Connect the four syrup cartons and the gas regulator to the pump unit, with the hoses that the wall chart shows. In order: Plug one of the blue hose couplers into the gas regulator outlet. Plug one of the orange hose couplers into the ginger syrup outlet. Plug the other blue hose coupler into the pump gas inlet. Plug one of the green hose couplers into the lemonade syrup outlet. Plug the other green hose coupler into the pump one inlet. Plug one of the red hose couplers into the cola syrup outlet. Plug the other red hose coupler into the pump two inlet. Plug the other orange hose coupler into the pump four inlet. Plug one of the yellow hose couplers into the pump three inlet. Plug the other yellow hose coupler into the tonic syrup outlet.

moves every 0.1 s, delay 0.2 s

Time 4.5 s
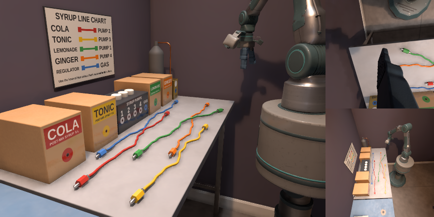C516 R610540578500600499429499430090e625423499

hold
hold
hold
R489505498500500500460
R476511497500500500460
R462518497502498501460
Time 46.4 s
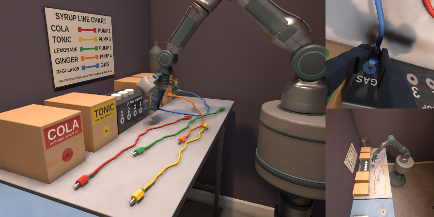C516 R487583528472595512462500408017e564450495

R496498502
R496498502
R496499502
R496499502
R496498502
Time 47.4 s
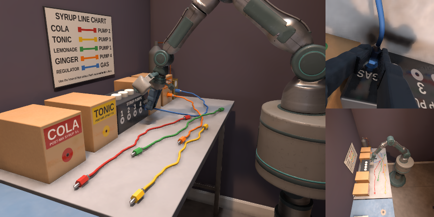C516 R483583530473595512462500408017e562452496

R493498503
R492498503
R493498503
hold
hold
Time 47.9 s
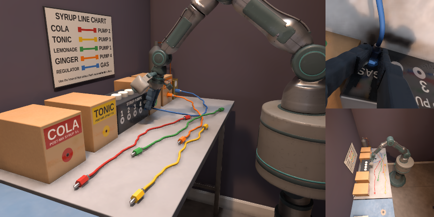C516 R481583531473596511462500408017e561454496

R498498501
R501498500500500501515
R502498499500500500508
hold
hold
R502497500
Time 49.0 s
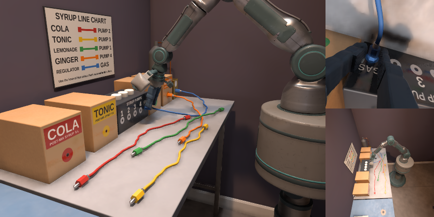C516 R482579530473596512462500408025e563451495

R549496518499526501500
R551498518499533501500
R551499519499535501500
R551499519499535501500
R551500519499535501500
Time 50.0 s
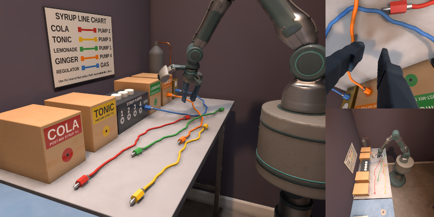C516 R530578548489595528402495479030e582438499

R552503519501535500500
R552504518501535500500
R552505518501535501500
R552506518502535500500
R550507517502533500500
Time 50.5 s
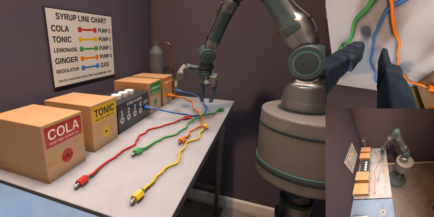C516 R556580558505595530408493539030e589436504

R540509513501521499500
R527509508
R514506504501501499500
hold
hold
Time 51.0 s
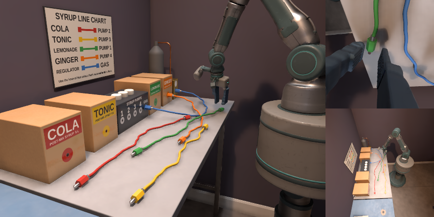C516 R575584564515595527429492570030e594438512

hold
hold
hold
R499499499
hold
hold
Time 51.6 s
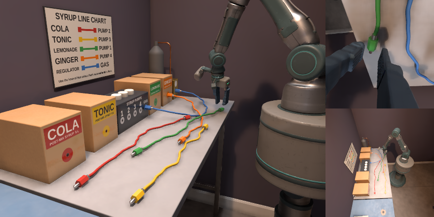C516 R576584565516595528429491570030e594438513

hold
R503507499500498500500
R504515499500497500500
R504519499
R501517499
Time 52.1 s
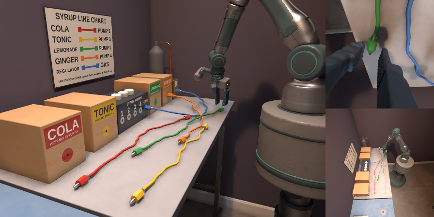C516 R576586565515595528428492568030e593439513

R501514498
R501511498
R501506499
R500502499
R500500499
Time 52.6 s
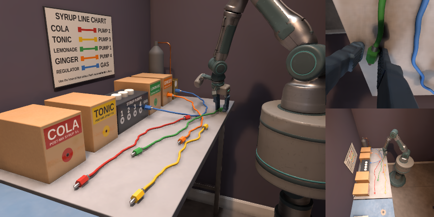C516 R576594565515595528427492568030e590444518

hold
hold
R501500499500500500470
hold
hold
hold
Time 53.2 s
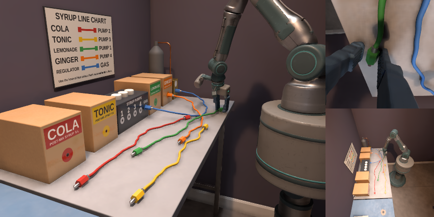C516 R576595565515595528427491568028e589445519

R501498499
R501491499
R500481500
R501471499
R501469499
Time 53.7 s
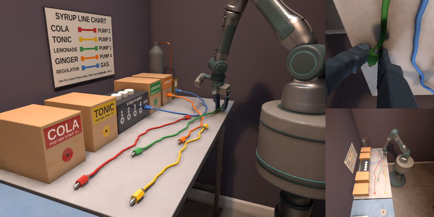C516 R576593565515595528427492568020e590444518

R501478499
R500491499500500500500
hold
hold
hold
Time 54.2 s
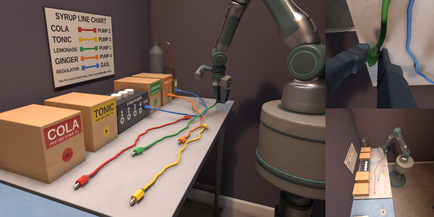C516 R576583565515595528427491568020e595437512

R494494497
R486490496500498500500
R475488494498488500500
R468489492496477500500
R463490491495470500500
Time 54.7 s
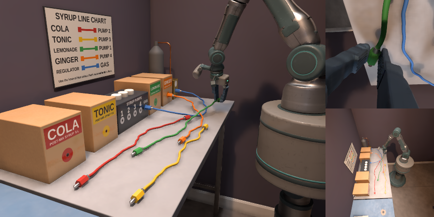C516 R573581564514595528425492566020e594436510

R463492491495469500500
R462493491496469500500
R463495491497469501500
R463495492498469501500
R463496492498469501500
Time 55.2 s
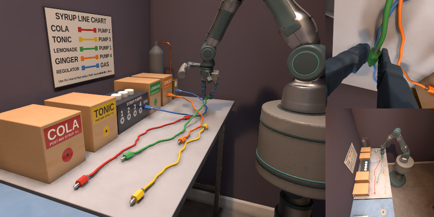C516 R554577560502597525402496520020e592435506

R462496492499469502500
R463498492500469502500
R463499493501468502500
R462500494502468502500
R462500494503469503500
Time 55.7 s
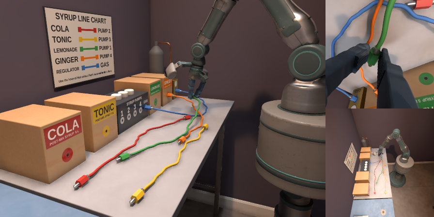C516 R534576556487597521406495466020e588437504

R463501494504469503500
R463503495504469503500
R463505496505469503500
R464509498506470503500
R467512500507472503500
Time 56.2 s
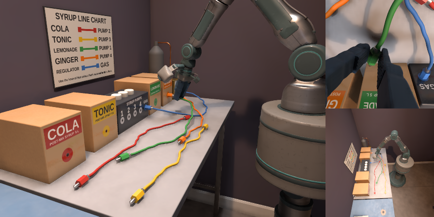C516 R515577553473595516438495422020e581441505

R474513502505481502500
R483511502
R492506501
R499501500
hold
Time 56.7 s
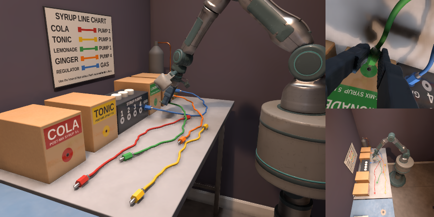C516 R501583553466593513466500406020e573449509

hold
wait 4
R502498500
hold
hold
hold
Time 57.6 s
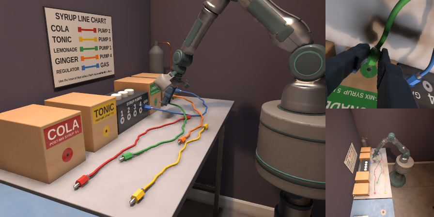C516 R501584554466593513466500406020e573449509

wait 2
R500499500
R498499500
R496500501
R496500501500499500500
R496500501
R496499501
R496499501
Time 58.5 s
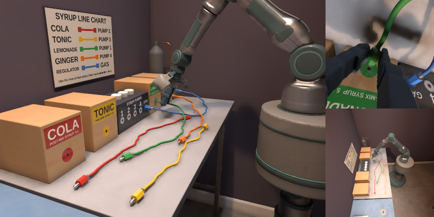C516 R499584554466593513466500406020e572450509

R496499501
R496499502
R496499502
R497498502
R497498501
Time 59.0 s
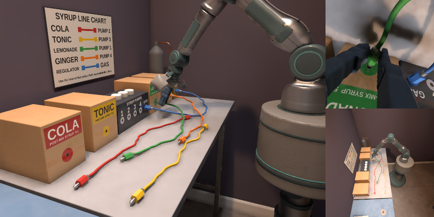C516 R497584555466593513466500406020e571452510

R496498502
R496499502
R496499502
R495499502
R495499503
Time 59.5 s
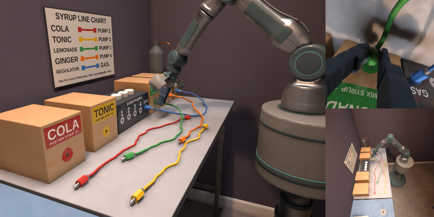C516 R495584556466593512466500406020e570453510

R494499503
R493499503
R492498504
R491498504
R492498504
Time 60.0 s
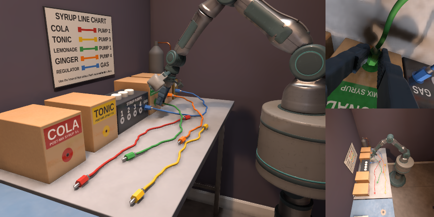C516 R493584556466593512466500406020e569454511

R493498503
hold
hold
R498499501500499501500
R501499499500500501514
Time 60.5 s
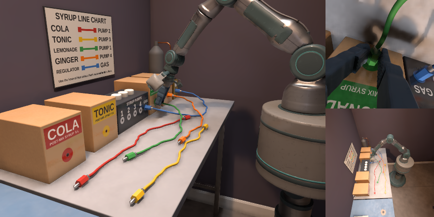C516 R492584557467594512466500406020e568455511

R502499499500500500508
hold
hold
R502497499
R503491498
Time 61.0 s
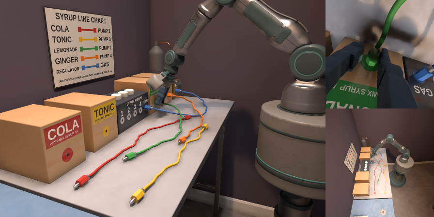C516 R492585557467594511466500406028e568455511

R504484494
R501483480
R497487464500499501503
R493492451499494500500
R492495446498488500500
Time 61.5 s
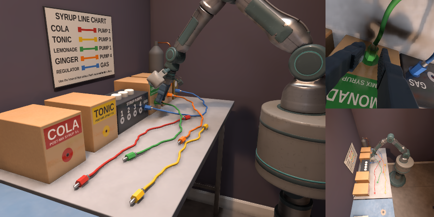C516 R493580554467594512466500406028e570451508

R493497443498484500500
R493498443497483500503
R493498442497483499503
R492498443497483499500
R493498442497484500500
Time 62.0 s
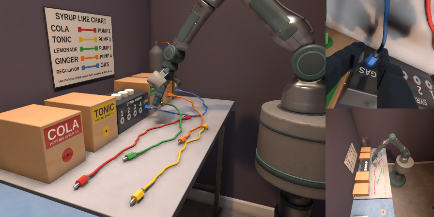C516 R489578527465594503485498401031e569446496

R493499443497484500500
R493499443497483499500
R493500443497483499500
R493500443497484499500
R494500443497484499500
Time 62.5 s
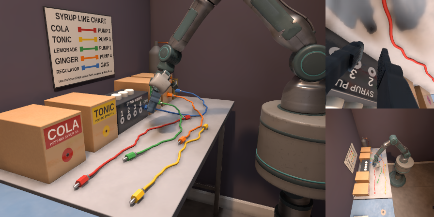C516 R485578498468594490514494401031e566445486

R494500443497483499500
R493500443498483499500
R493501443498484499500
R494502444498484499500
R494502444498484498500
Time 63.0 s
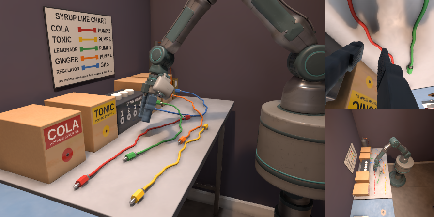C516 R482579471474594479539490408031e562447475

R494502444498484498500
R494504444498484498500
R495505446498485499500
R495507457498490499500
R497507470
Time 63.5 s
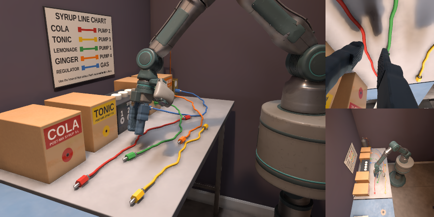C516 R478581440486594470565486425031e556452462

R499504485
R500500494499500501500
hold
hold
hold
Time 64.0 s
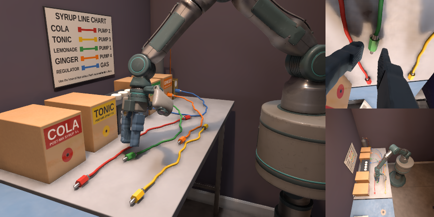C516 R476584426489594467571484431031e552457456

R502508499500498500500
R502516497500497500500
R502521497
R502518499
R502514501
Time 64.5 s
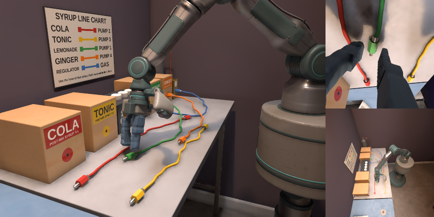C516 R476587425490594467573484433031e550459455

R502510501
R501505500
R501502500
R501500499500500500469
hold
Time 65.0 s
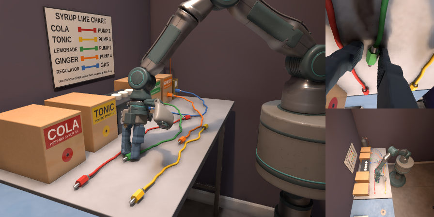C516 R476594425490594467573484433031e548463455

hold
hold
R502498500
R502490500
R501480500
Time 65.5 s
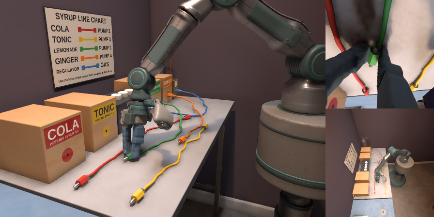C516 R476595425490594467573484433020e547464455

R501470500
R502468500
R502478500
hold
R500498500
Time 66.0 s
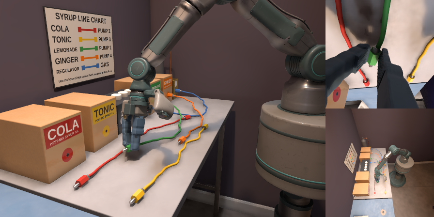C516 R476585425490594467573484433019e551458455

hold
hold
hold
R503492508
R503486518501502500500
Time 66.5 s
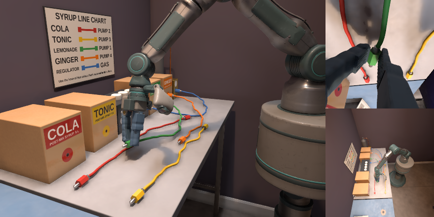C516 R476583425490594467573484433019e552457455

R503483532501513501500
R502485540501526500500
R501488545500533500500
R500490546501534501500
R499493547501534501500
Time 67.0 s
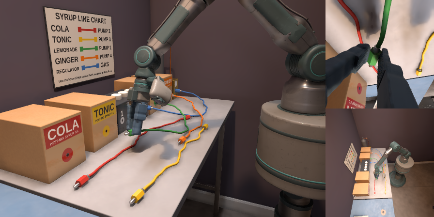C516 R476577439483594471555485418019e557451461

R498495547501534501500
R496498548501534500500
R494502547501534500500
R489508544501534500500
R486513540501532500500
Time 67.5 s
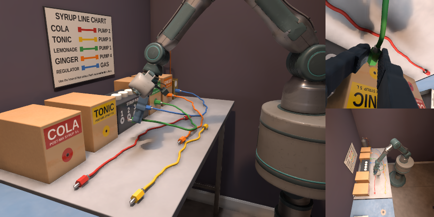C516 R474575463469594486499485401019e562446468

R486516529501521500500
R488514517
R494509507
hold
hold
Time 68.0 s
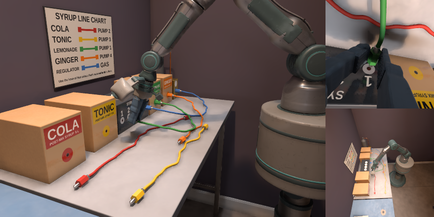C516 R468583478467594499463486408019e556452472

hold
hold
R500498500
R499498500
R498499501500501500500
R497499501
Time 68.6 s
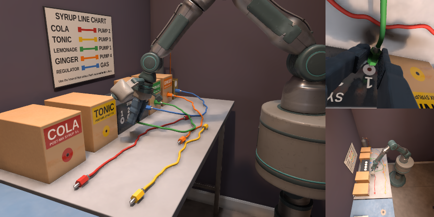C516 R467583478467594499463486408019e556453472

R497499501
R498499501
R498499502
R497498502
R496498502
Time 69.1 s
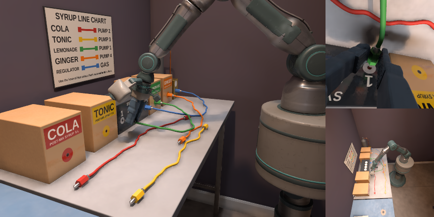C516 R466583478467594500463486408019e554454473

R496498502
R497498502
R496498502500500501500
R496498502
R495498503
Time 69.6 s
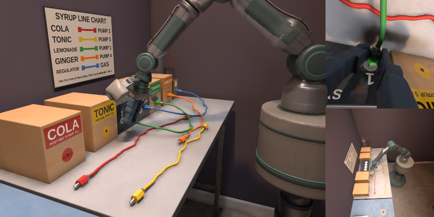C516 R463583479467594499463486408020e553455473

R495498503
R495498503
R495498503
R493498503
R492498504
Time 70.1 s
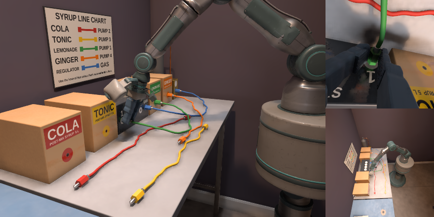C516 R461583480467594499463486408019e552457474

R492498504
hold
hold
R498498501501500501500
R500498499500500500514
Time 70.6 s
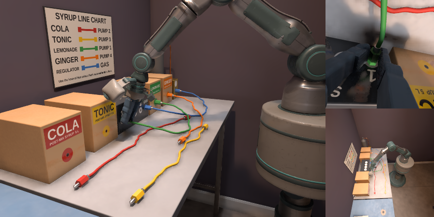C516 R460583481467595499463486408019e551458474

R501498499500500500508
hold
hold
R503497499
R504490498
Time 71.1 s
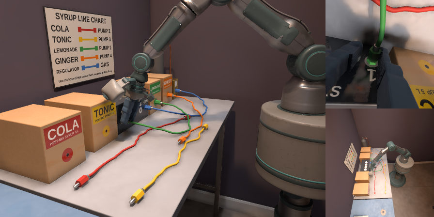C516 R460584481468595499462486408029e552458474

R505484495
R510483483
R515488469500498500500
R511492456501488500503
R504495449501477500500
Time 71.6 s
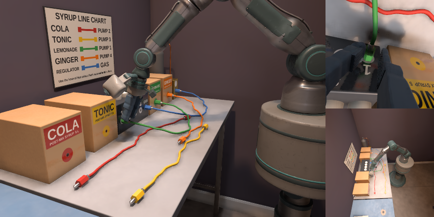C516 R462579476467595499463486408028e554454472

R497497446501470500500
R494498445501468500500
R492499445501468500500
R491500445500469500500
R490501446500469500500
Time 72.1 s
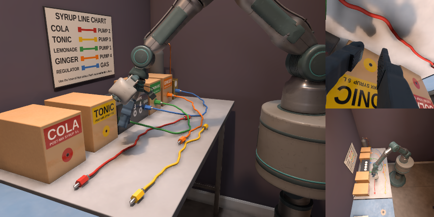C516 R462577450470595488505489401031e555453462

R489500447500468500500
R488501447500468500500
R487502447500469501500
R487503447500469501500
R487504448500469501500
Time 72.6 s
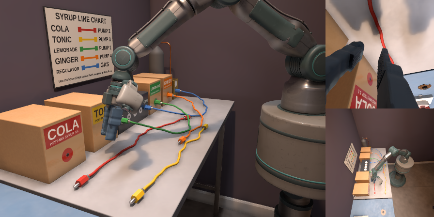C516 R456578423481595475557490418031e549462453

R486506449500469501500
R486508451500471501500
R489509461500482501500
R493509473499493501500
R497504487
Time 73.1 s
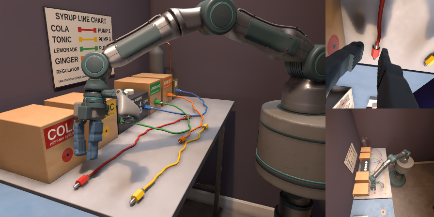C516 R449582397495595469590491458031e540483441

R500501496
hold
hold
R504506498500499500500
R505515496500497500500
